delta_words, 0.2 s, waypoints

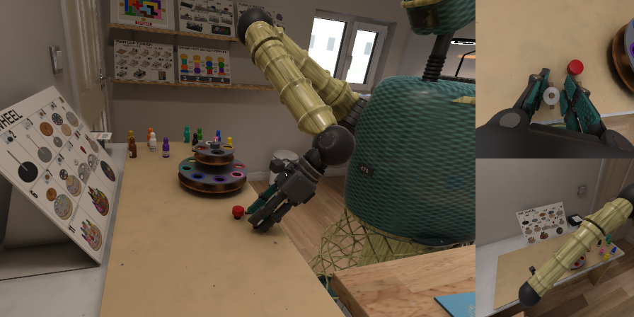R 88 359 537, -57 82 0, 0 0 100, 30. Camera 1282, 4 38 93, 100 -9 0

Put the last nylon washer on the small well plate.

R left 3 up 25 away 4 tipaway 0 close 6
